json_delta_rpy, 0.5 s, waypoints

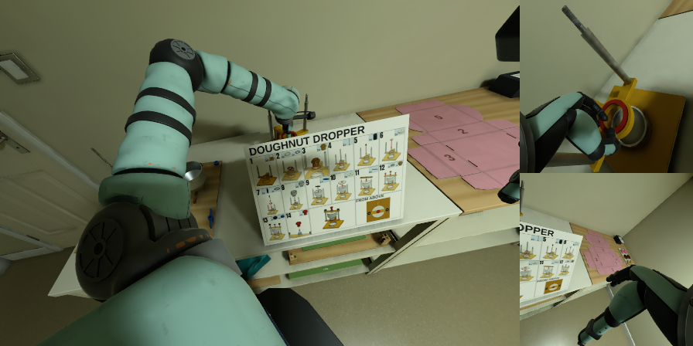R 406 10 371, 0 0 -100, 100 0 0, 81, tips 13 -10 103, 18 89 104, 3 90 105. L 529 483 108, -3 -7 -100, -60 -80 7, 8, tips 15 -25 90, 15 -54 92, 5 -36 62. Base. Head 52 41. Camera 132 68 530, 34 59 -73, 78 -61 -13

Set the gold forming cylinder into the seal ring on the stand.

{"right": {"position": {"x": -0.4, "y": -0.1, "z": 0.1}}, "left": {"position": {"x": -1.0, "y": -0.5, "z": 12.6}, "rotation": {"roll": 5.1, "pitch": -2.7, "yaw": -0.1}, "thumb": {"thumb_x": 0.1, "thumb_y": 0.0, "thumb_z": 0.0}, "index": {"index_x": 0.0, "index_y": 0.1, "index_z": -0.1}, "middle": {"middle_x": 0.0, "middle_y": -0.2, "middle_z": 0.0}}, "base": {"forward": -0.1, "left": 0.0, "turn_left": 0.0}}
